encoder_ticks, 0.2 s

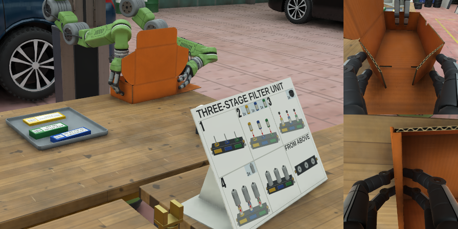R joints -11 -6 52 60 50 -134 -34, 508 -114 35, 1 0 -100, -8 100 0, 3, tips 18 -11 144, 18 8 143, -18 8 144, -18 -11 144. L joints 26 -2 44 37 115 -134 31, 486 152 45, 8 -94 -34, -100 -9 0, 123, tips 18 70 147, 18 -69 148, -18 -64 149, -18 66 149. Torso joints 697. Base. Camera 2145 -1054 602, -76 56 -33, 58 81 3
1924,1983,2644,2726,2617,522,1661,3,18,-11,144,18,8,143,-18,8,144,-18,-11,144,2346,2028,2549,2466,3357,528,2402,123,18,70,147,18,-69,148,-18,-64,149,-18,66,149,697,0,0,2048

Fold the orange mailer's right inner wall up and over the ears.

1924,1985,2640,2725,2615,525,1659,0,18,4,136,18,-16,129,-18,-17,129,-18,14,131,2348,2023,2561,2474,3341,522,2414,115,18,67,148,18,-63,150,-18,-62,150,-18,63,150,696,0,0,2048
